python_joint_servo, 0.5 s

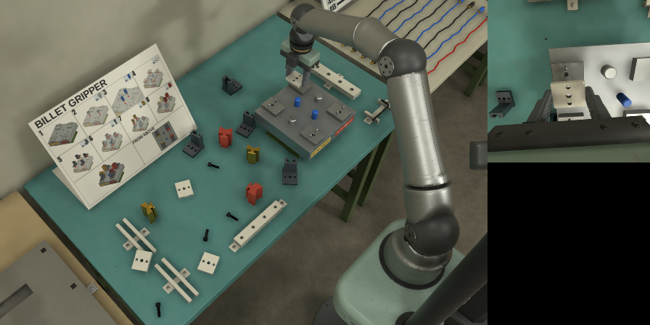R joints 30 43 17 74 -12 65 76, 625 -214 147, 0 1 -100, -100 -3 0, 52. Torso joints 538. Base. Camera -17 663 1251, 40 -40 -82, -71 -71 0
arm.servo_j([0.529, 0.755, 0.298, 1.287, -0.218, 1.134, 1.327])
arm.gripper.move(0.052)
torso.move(0.538)
base.move(0.000, 0.000, 0.000)

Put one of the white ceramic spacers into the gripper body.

arm.servo_j([0.538, 0.789, 0.276, 1.254, -0.223, 1.127, 1.324])
arm.gripper.move(0.042)
